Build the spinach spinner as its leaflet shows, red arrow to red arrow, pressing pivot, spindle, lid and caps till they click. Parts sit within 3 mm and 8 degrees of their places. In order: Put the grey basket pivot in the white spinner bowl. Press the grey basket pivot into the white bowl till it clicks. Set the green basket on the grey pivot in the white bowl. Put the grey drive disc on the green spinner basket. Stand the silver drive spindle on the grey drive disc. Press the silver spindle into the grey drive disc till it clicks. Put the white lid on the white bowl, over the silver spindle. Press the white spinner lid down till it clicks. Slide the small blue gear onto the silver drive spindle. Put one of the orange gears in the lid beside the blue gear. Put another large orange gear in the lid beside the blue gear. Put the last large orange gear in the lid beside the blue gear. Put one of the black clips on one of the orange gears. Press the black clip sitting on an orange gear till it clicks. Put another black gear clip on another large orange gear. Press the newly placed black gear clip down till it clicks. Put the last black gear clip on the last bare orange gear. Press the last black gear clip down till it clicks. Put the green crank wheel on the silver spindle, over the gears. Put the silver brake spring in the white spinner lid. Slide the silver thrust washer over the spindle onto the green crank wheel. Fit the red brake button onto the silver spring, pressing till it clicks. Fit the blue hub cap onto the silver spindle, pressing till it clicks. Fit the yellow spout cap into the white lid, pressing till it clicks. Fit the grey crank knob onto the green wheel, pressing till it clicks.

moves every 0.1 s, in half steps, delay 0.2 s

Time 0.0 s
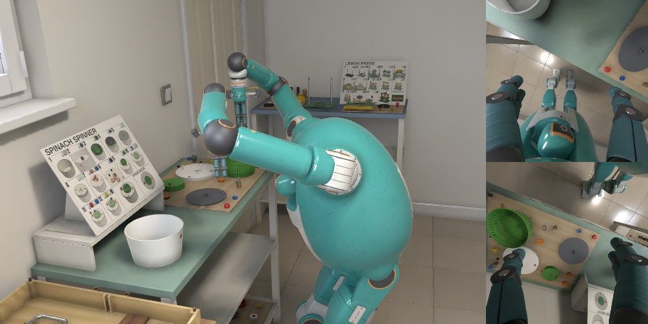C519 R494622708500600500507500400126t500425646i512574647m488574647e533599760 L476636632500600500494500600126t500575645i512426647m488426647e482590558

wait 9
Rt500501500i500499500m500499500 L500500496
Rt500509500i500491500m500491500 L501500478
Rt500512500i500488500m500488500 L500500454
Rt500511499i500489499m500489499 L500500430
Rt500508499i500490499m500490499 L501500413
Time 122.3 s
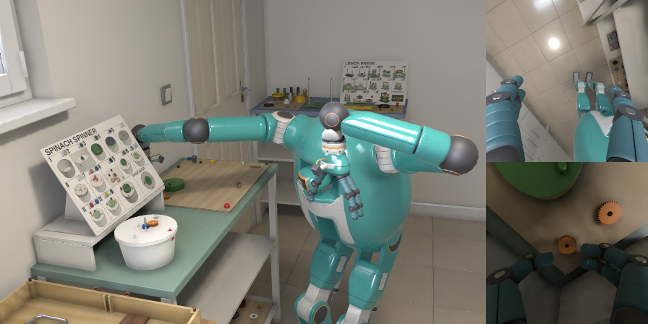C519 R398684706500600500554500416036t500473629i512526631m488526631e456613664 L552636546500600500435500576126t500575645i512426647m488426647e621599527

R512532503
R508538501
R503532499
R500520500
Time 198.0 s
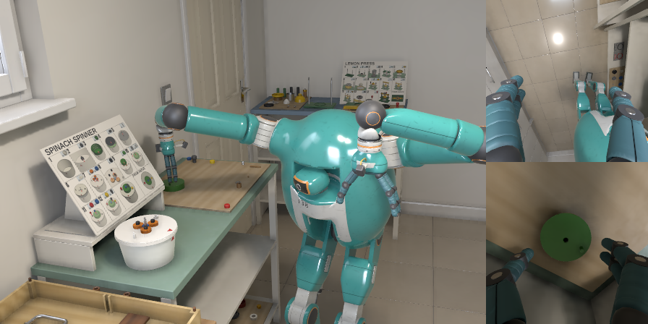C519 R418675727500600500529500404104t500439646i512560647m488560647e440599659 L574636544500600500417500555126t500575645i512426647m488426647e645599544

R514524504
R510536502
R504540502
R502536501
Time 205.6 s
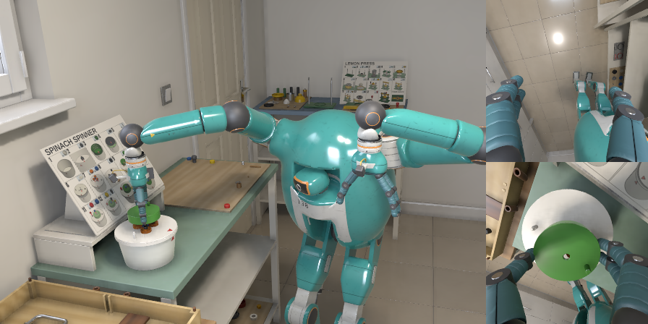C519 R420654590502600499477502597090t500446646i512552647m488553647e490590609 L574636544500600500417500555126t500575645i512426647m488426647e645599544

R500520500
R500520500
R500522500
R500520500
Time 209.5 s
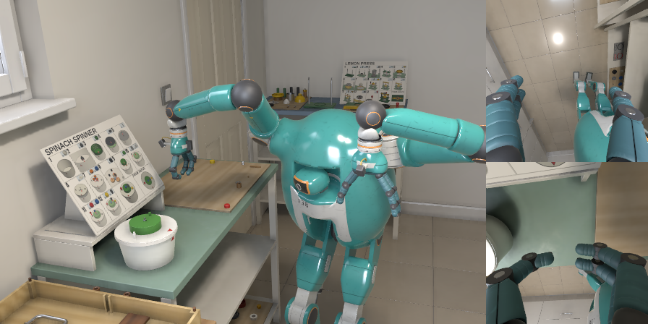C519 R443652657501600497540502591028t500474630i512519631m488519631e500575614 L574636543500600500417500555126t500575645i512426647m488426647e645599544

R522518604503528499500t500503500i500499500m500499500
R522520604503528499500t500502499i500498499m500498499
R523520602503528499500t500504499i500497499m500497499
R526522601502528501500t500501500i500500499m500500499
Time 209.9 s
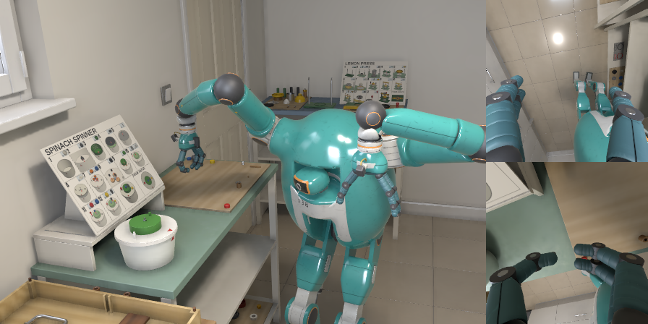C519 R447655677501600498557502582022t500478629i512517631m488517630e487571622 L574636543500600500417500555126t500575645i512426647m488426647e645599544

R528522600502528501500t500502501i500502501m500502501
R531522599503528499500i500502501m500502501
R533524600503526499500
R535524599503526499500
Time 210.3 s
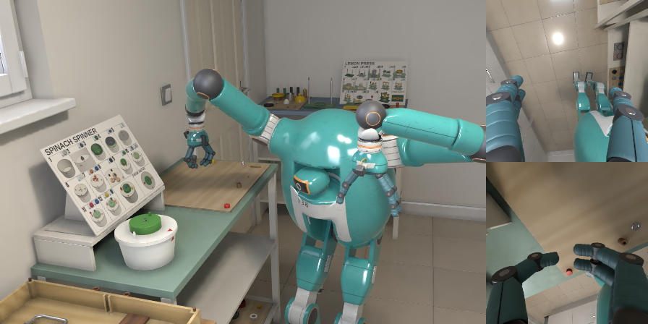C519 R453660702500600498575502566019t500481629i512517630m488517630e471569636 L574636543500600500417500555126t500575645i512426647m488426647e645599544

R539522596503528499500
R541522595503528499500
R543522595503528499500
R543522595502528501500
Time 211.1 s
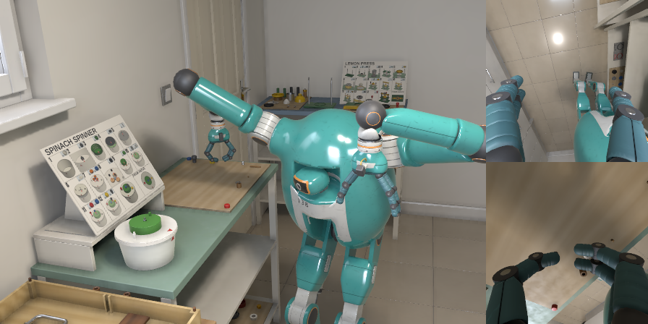C519 R470670744500600499596501529019t500481630i512517631m488517631e449574681 L574636544500600500417500555126t500575645i512426647m488426647e645599544

R547524593502528501500
R548524591503528499500e499568591
R548524591503528499500
R545524587502526501500
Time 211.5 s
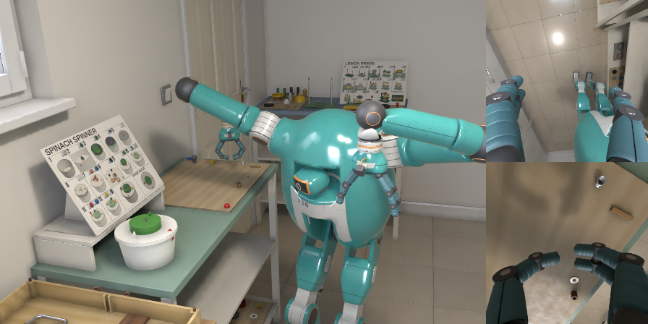C519 R480675765500600499600500509019t500481630i512517631m488517631e447585703 L574636544500600500417500555126t500575645i512426647m488426647e645599544

R542526579502524501500
R536524566502520501500
R526520546502516501500
R514512523
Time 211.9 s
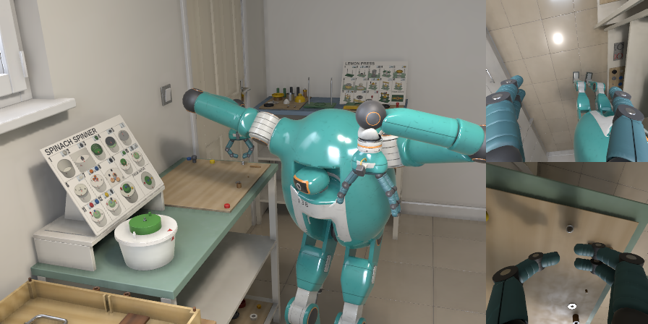C519 R489681783500600499599500490019t500481630i512517631m488517631e450599722 L574636544500600500417500555126t500575645i512426647m488426647e645599544

hold
hold
R500500500500500500500
hold
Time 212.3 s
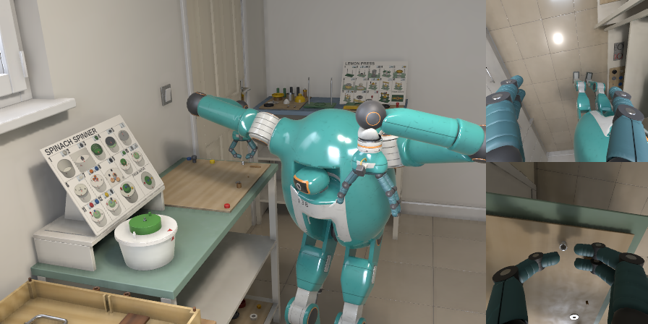C519 R492683788500600500599500484019t500481630i512517631m488517631e453604728 L574636543500600500417500555126t500575645i512426647m488426647e645599544

R500502500
R495516498
R489532495
R493536497
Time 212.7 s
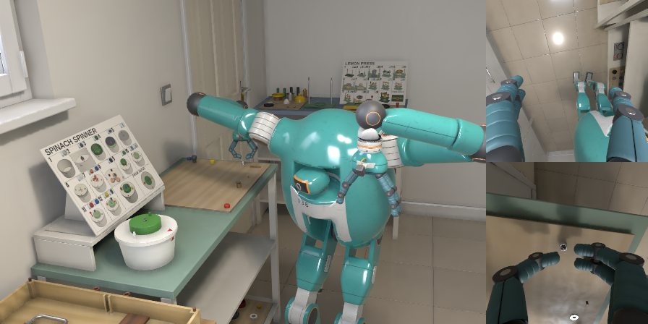C519 R492684788500600500599500484019t500481630i512517631m488517631e453604728 L574636544500600500417500555126t500575645i512426647m488426647e645599544

R498532499
R500520500
hold
hold
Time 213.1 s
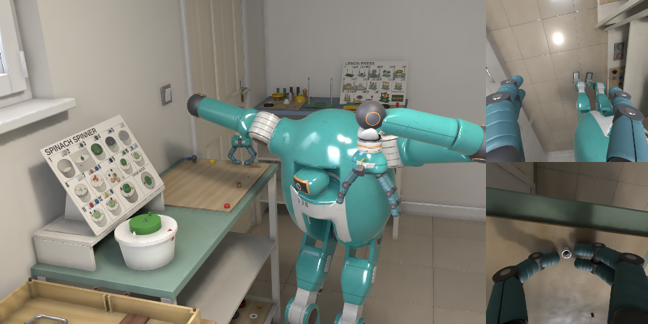C519 R490690787500600500599500484019t500481630i512517631m488517631e454606729 L574636543500600500417500555126t500575645i512426647m488426647e645599544

Rt500505500i500496500m500496500
Ri500495500m500495500
Rt500505500i500495500m500495500
Rt500504500i500495500m500495500
Rt500498500i500500499m500495500
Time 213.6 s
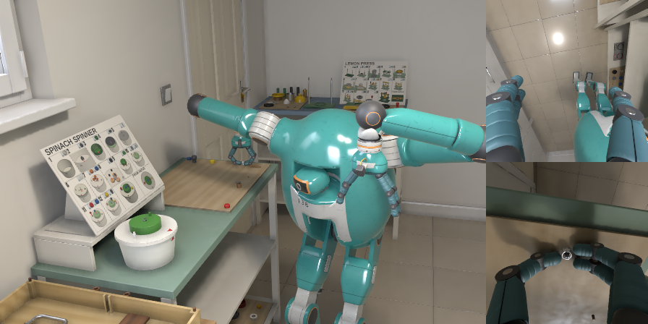C519 R490691787500600500599500484015t500484630i512516631m488516631e454606729 L574636543500600500417500555126t500575645i512426647m488426647e645599544

Rm500495500
Ri500500499m500495500
Rt500501500m500498500
Rt500503499i500498500m500499499
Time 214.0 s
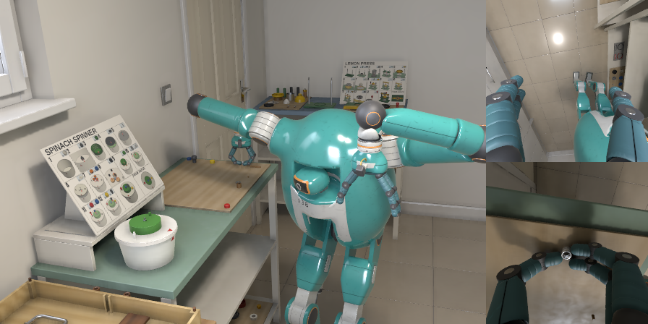C519 R490691787500600500599500484010t500485630i512514630m488509631e454606729 L574636543500600500417500555126t500575645i512426647m488426647e645599544

Rt500504498i500497499
Rm500499499
hold
Ri500497499
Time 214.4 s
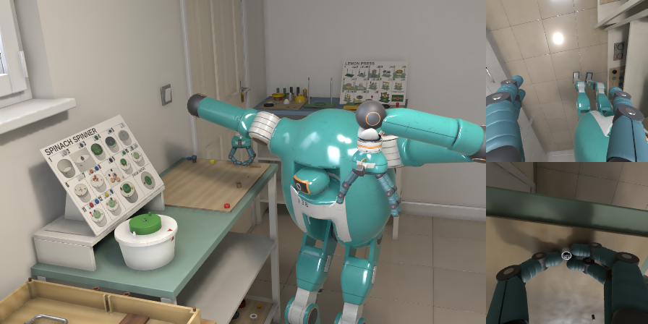C519 R490691787500600500599500484007t500486629i512513630m488507630e454606729 L574636543500600500417500555126t500575645i512426647m488426647e645599544

hold
hold
R497486492
R489472480
R476468459
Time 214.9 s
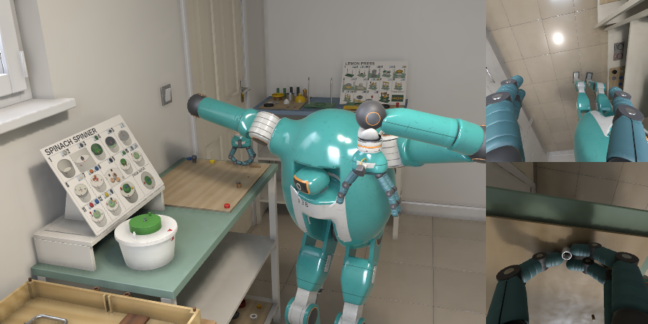C519 R490691787500600500599500484006t500486629i512513630m488506630e454606729 L574636544500600500417500555126t500575645i512426647m488426647e645599544

R466468437500502500500
R456472422
R453474414
R450478410498502499500
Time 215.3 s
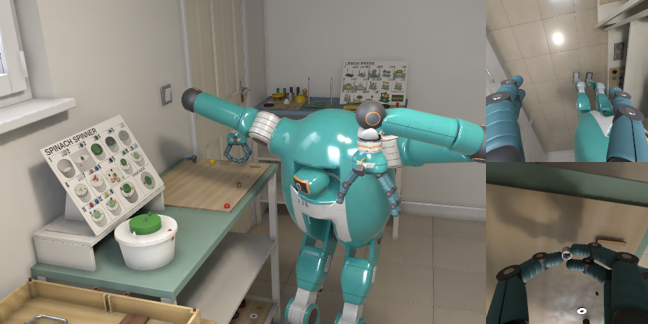C519 R486685779500600500599500484006t500486629i512513630m488506630e450598720 L574636544500600500417500555126t500575645i512426647m488426647e645599544

R451480408
R451482408500502500500
R451484408
R448484409
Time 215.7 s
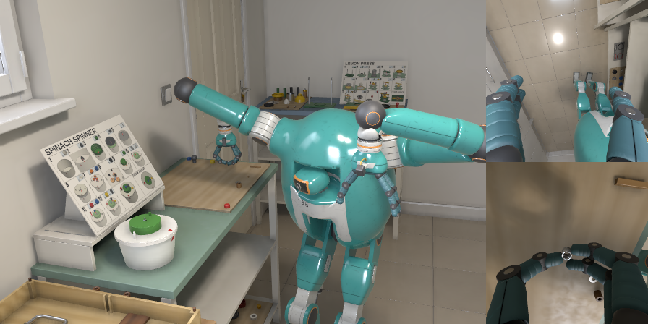C519 R474679756500600500598500483006t500486629i512513630m488506630e446585701 L574636544500600500417501555126t500575645i512426647m488426647e645599544

R448482409
R450484410497502501500
R450486410
R451488413
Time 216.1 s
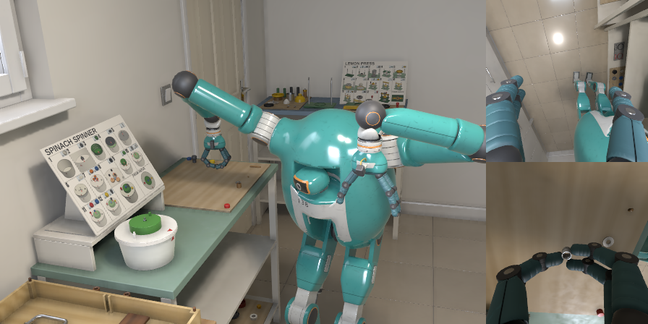C519 R463675736500600500598500482006t500486629i512513630m488506630e448576679 L574636543500600500417501555126t500575645i512426647m488426647e645599544

R453492418500502500500
R462498433
R472502450499500502500
R485504474
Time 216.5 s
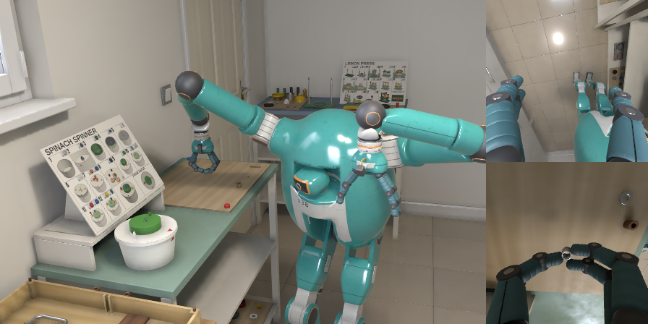C519 R453673718501600501598499481006t500486629i512513630m488506630e454573658 L574636543500600500417501555126t500575645i512426647m488426647e645599544

R495502491
hold
hold
hold
Rt500502500i500496498 B501503500
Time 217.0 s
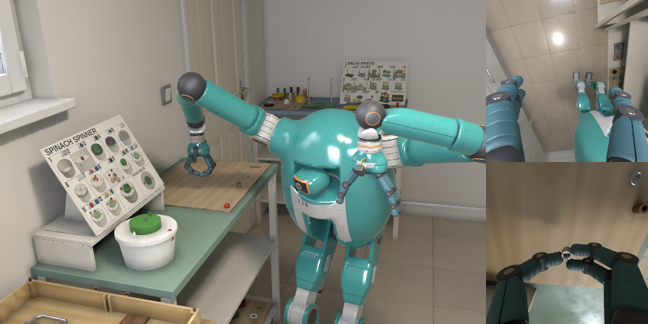C519 R450674712500600500598500481006t500486629i512513630m488506630e456573652 L574636544500600500417500555126t500575645i512426647m488426647e645599544

B503509500
B506515500
B508521500
B510526500
B512530501
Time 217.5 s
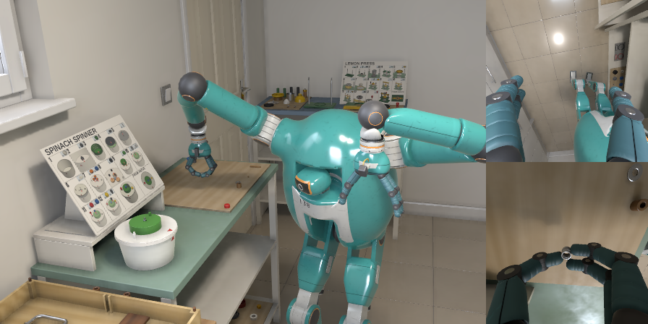C519 R452674710500600500598500481006t500486630i512512630m488506630e458573649 L576636541500600499417501555126t500575645i512426647m488426647e647599541

B513532501
B513534501
B513535500
B513534500
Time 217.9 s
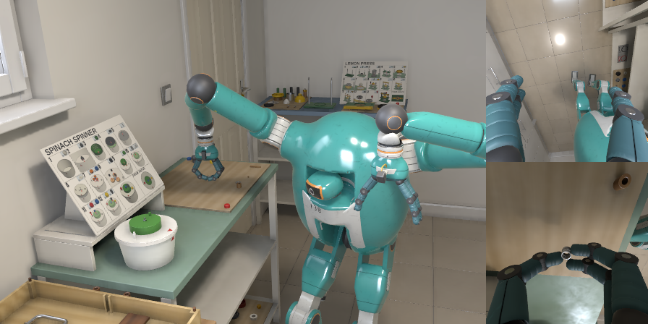C519 R460674698500600500598500481006t500486630i512512630m488506630e466573638 L584636530500600500417500555126t500575645i512426647m488426647e656599530

B512532501
B511529501
B510525500
R499500502 B508520500
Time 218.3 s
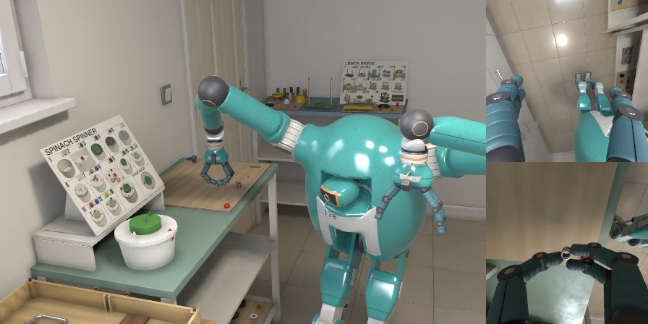C519 R470674685500600500598500481006t500486630i512512630m488506630e476573625 L594636516500600500416500555126t500575645i512426647m488426647e665599517

B506514500
B503508500
hold
hold
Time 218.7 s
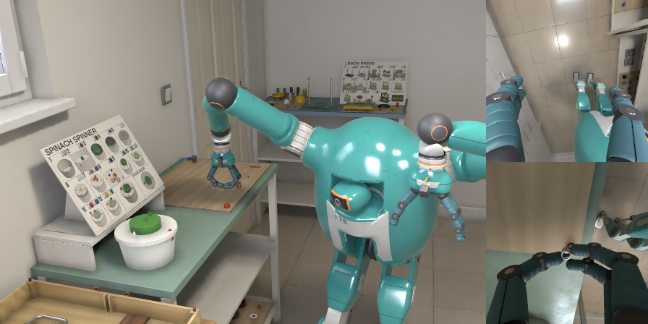C519 R475673677500600500598500481006t500486630i512512630m488506630e481573617 L599636509500600500416500555126t500575645i512426647m488426647e671599509

hold
hold
hold
R491494485
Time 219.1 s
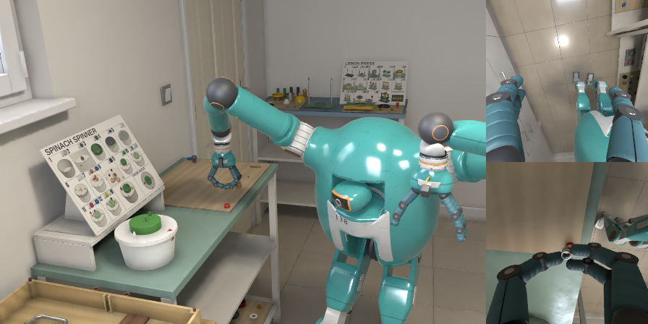C519 R476674677500600500598500481006t500486630i512512630m488506630e482573616 L600636508500600500416500555126t500575645i512426647m488426647e671599509

R480490467
R468484449
R460478432
R452472420499502502500
